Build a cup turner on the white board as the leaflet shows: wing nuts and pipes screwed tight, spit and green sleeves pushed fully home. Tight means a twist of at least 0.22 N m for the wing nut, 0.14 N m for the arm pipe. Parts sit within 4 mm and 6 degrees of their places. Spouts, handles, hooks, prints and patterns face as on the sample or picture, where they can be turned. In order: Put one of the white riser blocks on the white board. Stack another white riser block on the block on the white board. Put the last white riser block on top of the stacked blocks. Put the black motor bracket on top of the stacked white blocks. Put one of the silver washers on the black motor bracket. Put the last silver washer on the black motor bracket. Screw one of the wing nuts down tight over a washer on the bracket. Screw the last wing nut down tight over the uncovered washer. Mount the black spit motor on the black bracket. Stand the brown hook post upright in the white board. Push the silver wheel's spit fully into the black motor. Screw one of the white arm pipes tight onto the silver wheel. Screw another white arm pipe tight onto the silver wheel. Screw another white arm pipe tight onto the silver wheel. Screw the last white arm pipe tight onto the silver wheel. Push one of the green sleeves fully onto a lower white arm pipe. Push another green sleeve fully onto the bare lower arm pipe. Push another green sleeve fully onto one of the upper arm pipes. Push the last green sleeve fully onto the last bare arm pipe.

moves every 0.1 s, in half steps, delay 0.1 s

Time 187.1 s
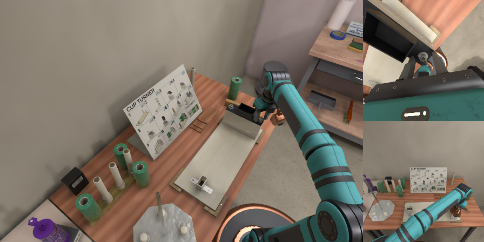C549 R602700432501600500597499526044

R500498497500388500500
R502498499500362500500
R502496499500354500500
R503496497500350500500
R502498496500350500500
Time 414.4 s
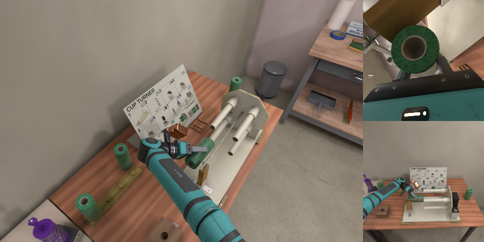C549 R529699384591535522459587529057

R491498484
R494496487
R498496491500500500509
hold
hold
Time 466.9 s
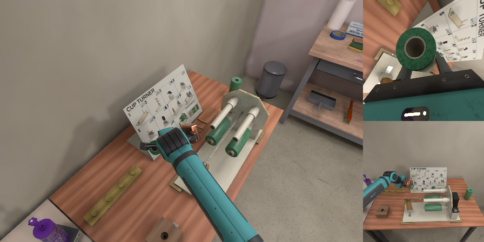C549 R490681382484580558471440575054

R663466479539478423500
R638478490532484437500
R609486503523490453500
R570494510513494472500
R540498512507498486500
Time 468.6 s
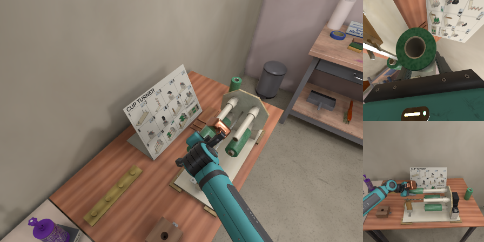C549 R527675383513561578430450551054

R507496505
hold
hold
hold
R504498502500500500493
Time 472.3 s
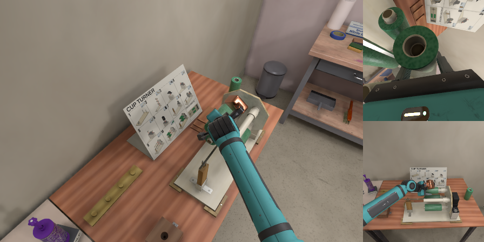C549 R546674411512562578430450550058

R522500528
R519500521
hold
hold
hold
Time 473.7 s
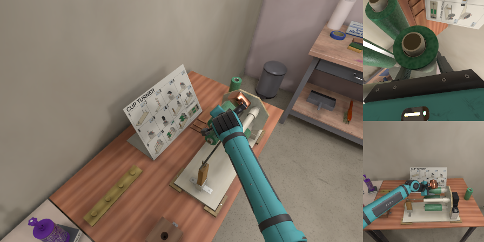C549 R549674415512562578429450550058

R502498499500500500514
hold
hold
R502496496
hold
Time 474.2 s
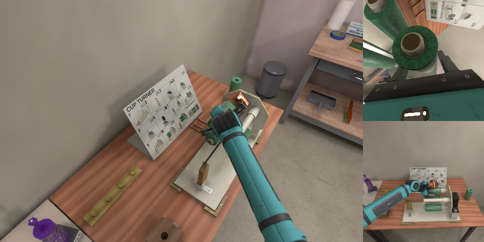C549 R549675415512562577429451551072

hold
hold
R501494492
R500488484
R497478473
R497468463
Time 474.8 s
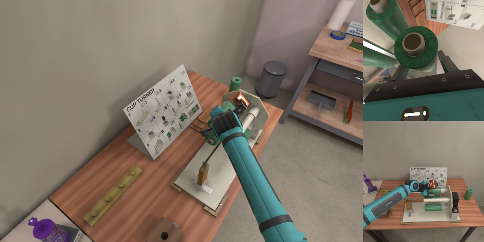C549 R549674414512562578429451551072

R493458450
R492448443
R494436442
R495424449
R497408460
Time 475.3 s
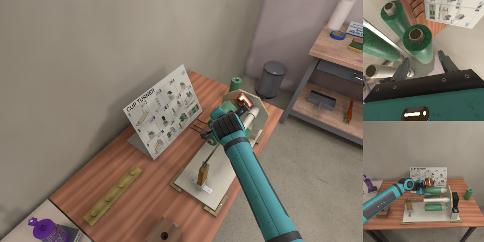C549 R547665404512562578429450550072

R497398473
R500396484
R501400492
R502420496
R500442497
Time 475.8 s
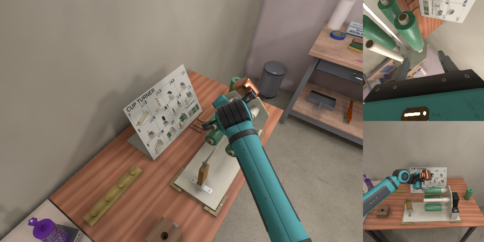C549 R547648400512562578429451551072

R500466497
hold
hold
hold
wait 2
B498495500
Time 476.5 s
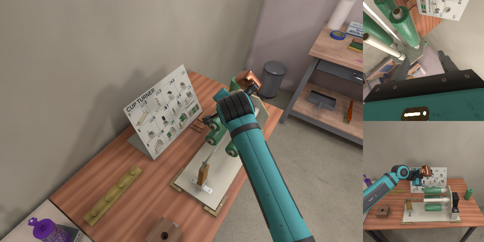C549 R547641400512562578429451551072

B495486500
B491474500
B488464500
B485456500
B482449500
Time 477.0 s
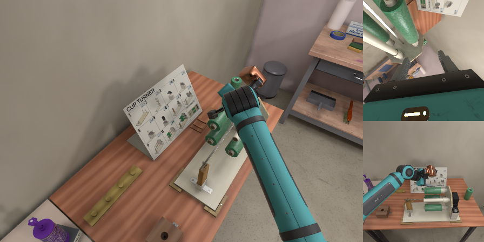C549 R553641408512562578429451550072

B480442500
B478437500
B477435500
B477434500
B478435500
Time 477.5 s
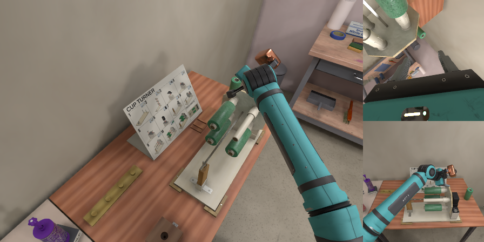C549 R572641434512562578429451551072

B478437500
B479442500
B482448499
B485455499
B488464500
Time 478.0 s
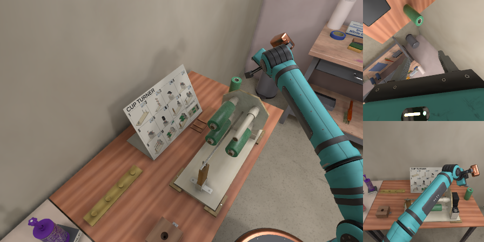C549 R593641460512562578429451551072

B491474500
B494484500
hold
hold
hold
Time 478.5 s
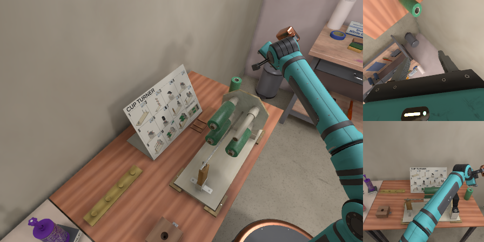C549 R600641471512562578429451551072

hold
hold
hold
hold
R500508506499504511504
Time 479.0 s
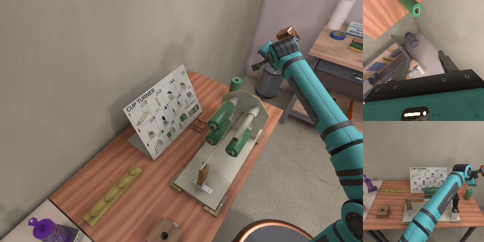C549 R600641471512562578429451551072

R493524517498510525500
R486550536497522551500
R480572553494532572500
R476590566489542590500
R473602575485546598500
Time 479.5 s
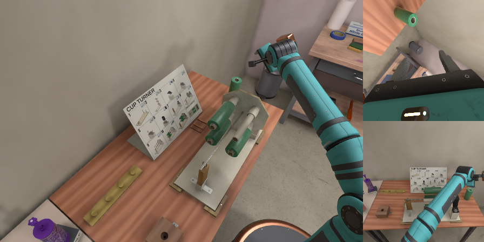C549 R598649477504566575452435559076

R471606579479550604500
R471606579475552605500
R471606579469554602500
R471606579464554598500
R470604577459554595500
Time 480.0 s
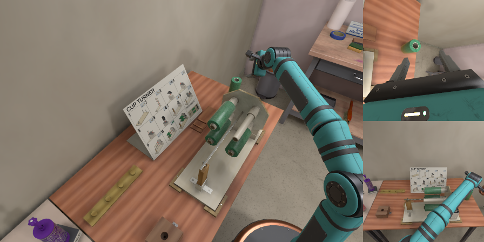C549 R592671493480571567525438574076

R473600575455552591500
R476590566457548581500
R479574555460540567500
R486552539471528549500
R490532525480518531500
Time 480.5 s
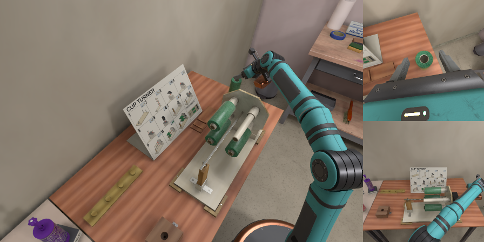C549 R586690507459572557573488567076

hold
R498504504495504507500
hold
hold
hold
R502504496
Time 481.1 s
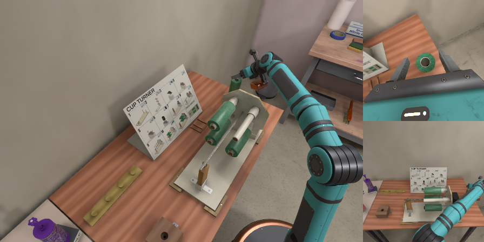C549 R585693510455571554577500563076

R502510496
R500524497
R500536497
R500552497
R500564497
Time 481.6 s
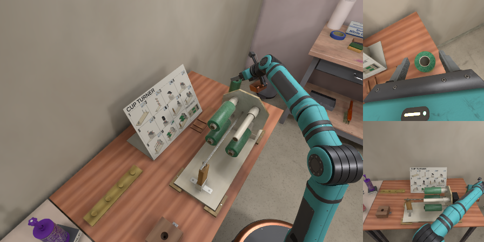C549 R585698510455571554577500563076

R500574497
R500578497
R502574499
R503566497
R503552497
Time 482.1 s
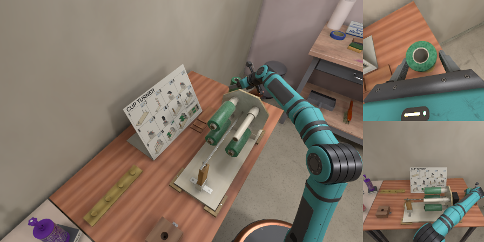C549 R585713510455571554577500563076

R502540496500500500497
R500524497
R500514497500500500497
hold
R503502497500500500497
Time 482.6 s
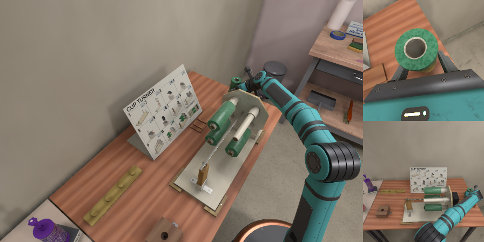C549 R585720510455571554577500563071

hold
R502498499500500500497
R500496497
R500496497503500500497
hold
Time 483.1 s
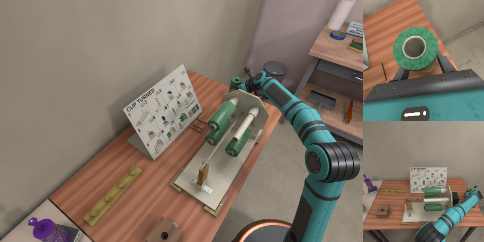C549 R585720510455571554577500563065

R502496499500500500497
R502496499500500500500
R502496499500500500497
hold
R502496496500500500497
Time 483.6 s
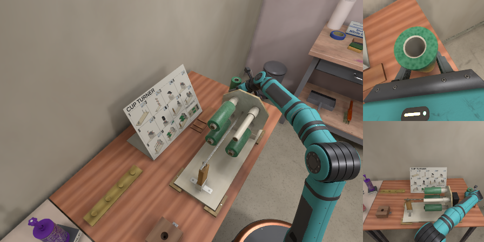C549 R585720510455571555577500563058

hold
R500496497500500500497
hold
R502496499
hold
R502496499500500500497
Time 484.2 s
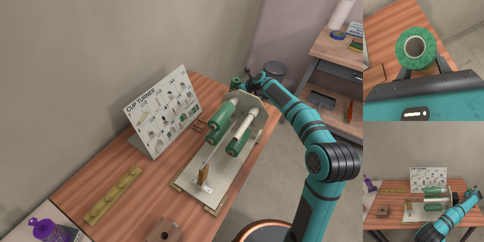C549 R585720509455571555577500563055

R500496497500500500496
R500496497500500500509
hold
hold
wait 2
R500490497
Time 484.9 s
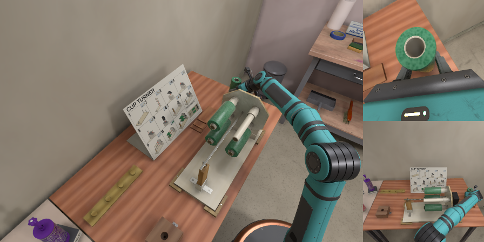C549 R585720509455571554577500563054

R500482497
R500466497
R503454497
R503444497
R503442497
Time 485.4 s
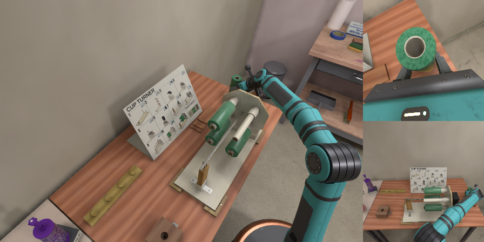C549 R585716509455571554577500563054

R502450499
R500464497
R500476497
hold
hold
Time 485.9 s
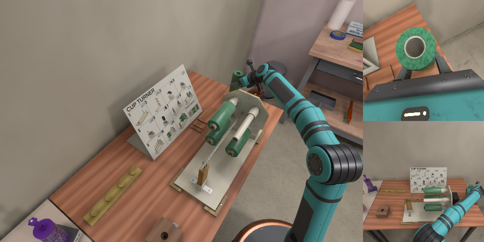C549 R585708509455571554577500563054

R502496499
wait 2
R501484486502498496500
R499468472505494490500
R498436446510490481500
R494410423513486472500
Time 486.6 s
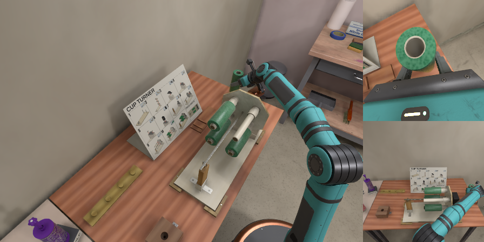C549 R585706508456571554577498564054

R493386405515482466500
R494374393517480461500
R496370389517478459500
R493368386517476459500
R493368386515476457500
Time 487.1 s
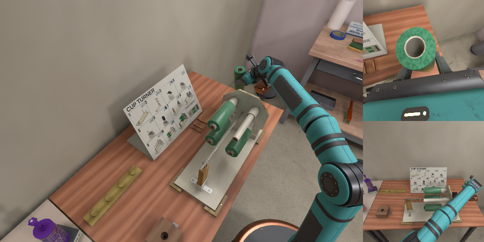C549 R583686491466575557565475572054

R493368386514476458500
R493368386513476457500
R495366385511476458500
R493366383510476457500
R490372383510476457500
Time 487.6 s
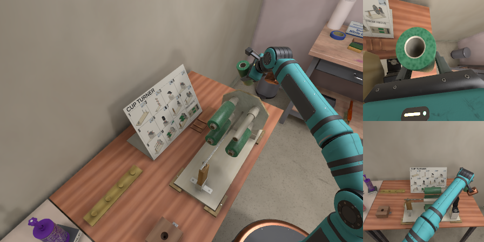C549 R582660469479577560542452577054

R482390377507476457500
R473410369507476457500
R461442359504476456500
R449466351504474456500
R440484345501474456500
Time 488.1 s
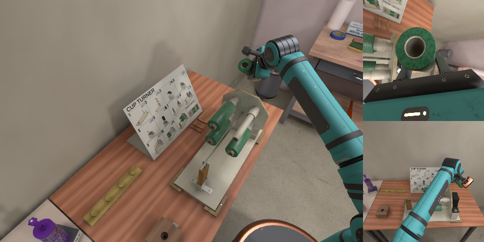C549 R578641447491578561515440579054

R436494343501474456500
R436496340499476456500
R435498339497476457500
R435498339496476456500
R434498340494474457500
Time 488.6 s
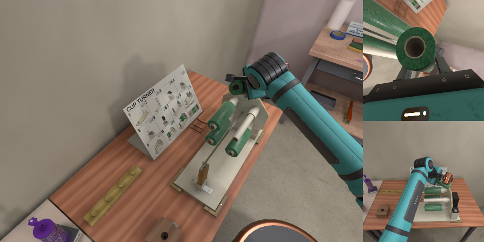C549 R565638413506578562479440577054

R434498340494474457500
R432500341491474457500
R433502343491476457500
R437508347489476457500
R447530368487476455500
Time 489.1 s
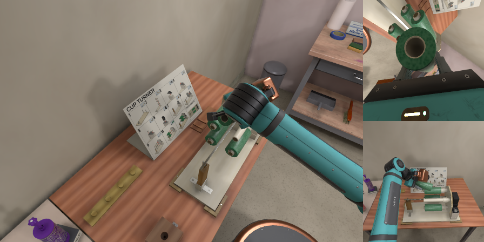C549 R551638382519576562450454573054

R458560395486476457500
R475600432484478458500
R488632462484478458500
R500650484483478459500
R507648499484480461500
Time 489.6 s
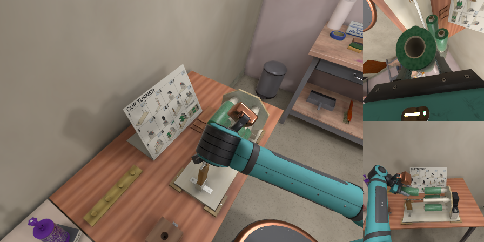C549 R543651362532574560428478566054

R514622509486484469500
R519588518490488477500
R520550520
R517522517
hold
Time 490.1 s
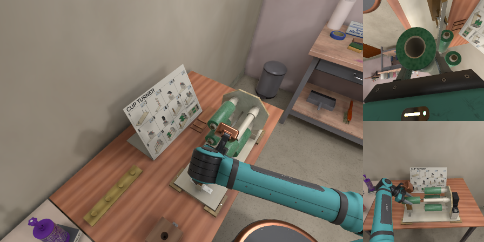C549 R545674364541571558419500558054

R505500506
hold
hold
hold
hold
hold
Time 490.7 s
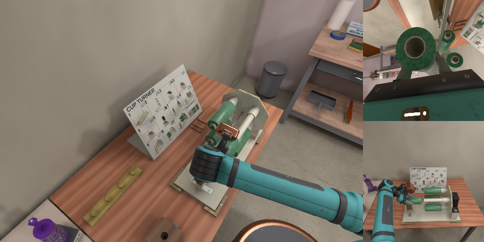C549 R546675365541571558419500558054

hold
R503498500
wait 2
R505498503
R507498508
R511496512
R512496516
R515496517
R513498515
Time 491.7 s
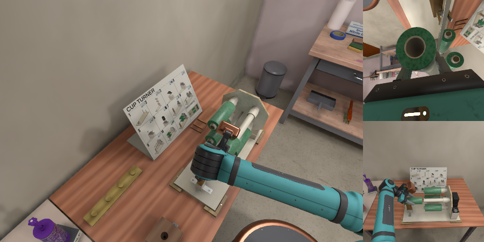C549 R548675367541571558419500558054

R511498512
R507498508
hold
hold
hold
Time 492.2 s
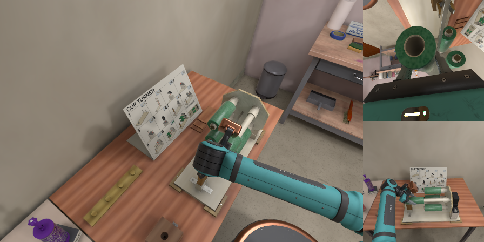C549 R549675369541571557419500558054

R505498503500500500493
R507496505
R508496506
R508496509500500500504
R508498509
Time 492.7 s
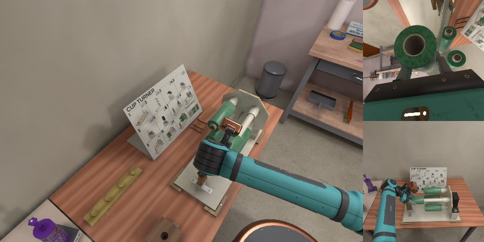C549 R549675370541571557419500558055

R508498509501500502490
hold
hold
hold
hold
hold
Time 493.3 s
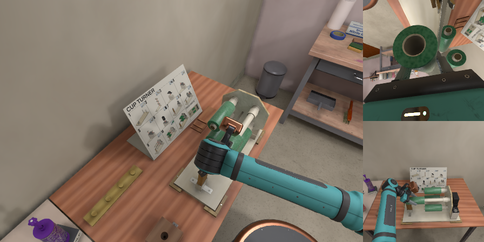C549 R550674370541571557419500558059

R505500506
R508500509500500500500
R509500511
R509500511
R508500509500500500500
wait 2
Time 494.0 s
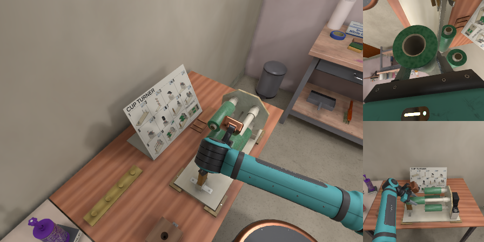C549 R550674371541572556419500559059

R507500508
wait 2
R510500515
R518500524
R527500537
R535500549
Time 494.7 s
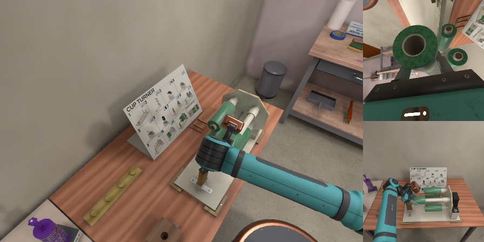C549 R551674373541572556419500559059

R542502557
R543502561
R544502562
R544500562
R544502562
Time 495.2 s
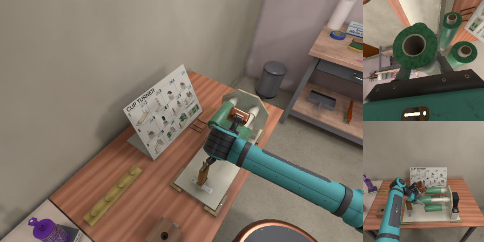C549 R558674382541572556419500559059

R544502562
R544502562
R544502562
R543502561
R540502555
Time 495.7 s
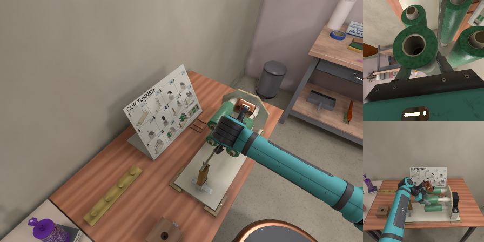C549 R565674393541572556419500558059

R534502547
R529502539
R522500531
R517502525
R513502518
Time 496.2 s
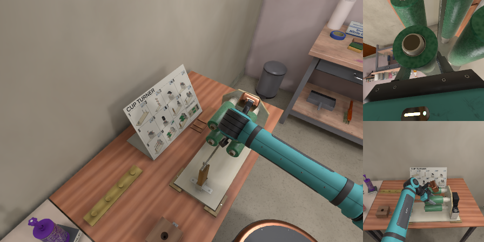C549 R570674399540572556419500558059

hold
hold
R506502510
R504502505
R501502502501502502500
R500502500
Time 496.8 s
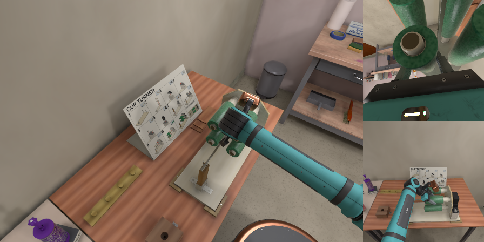C549 R571674400541572556419500558059

hold
hold
hold
R503502500500500500513
hold
R502500499
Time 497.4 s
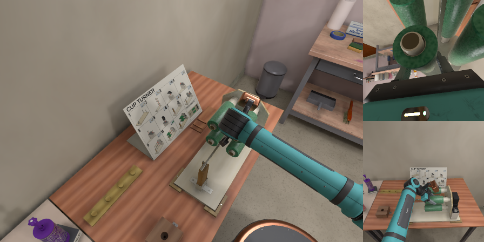C549 R570674400540572556419499559069

hold
hold
R502498499
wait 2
R499492496
R495486488
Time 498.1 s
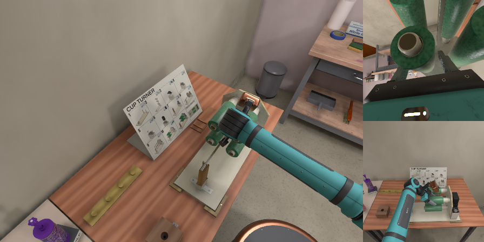C549 R570675400540572556419500559072

R487474479
R482462471
R476450460
R470440454
R468428451
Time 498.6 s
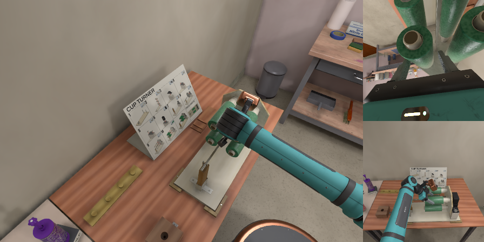C549 R568671397540572556419500558072

R466420450
R468412451
R470412454
R477420462
R482434471
